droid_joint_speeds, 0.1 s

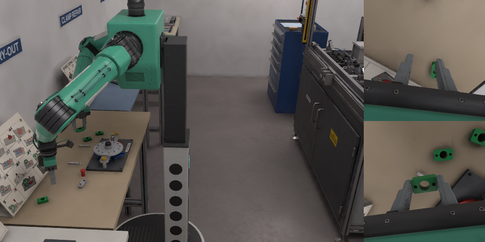R joints 65 28 -112 113 -128 74 -36, 396 -90 102, 6 -6 -100, -74 -68 0, 43. L joints 56 65 -105 114 54 -57 -96, 383 346 78, -1 0 -100, -39 92 0, 39. Torso joints 905. Base. Camera -230 1693 1009, 4 -90 -43, -100 -5 1

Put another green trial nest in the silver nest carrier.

[-0.27, -0.18, 0.10, 0.25, -0.20, 0.39, 1.04, 0.70, -0.06, 0.05, 0.08, -0.58, 0.40, 0.34, -0.31, 0.64, -0.001, 0.000, 0.000, 0.00]
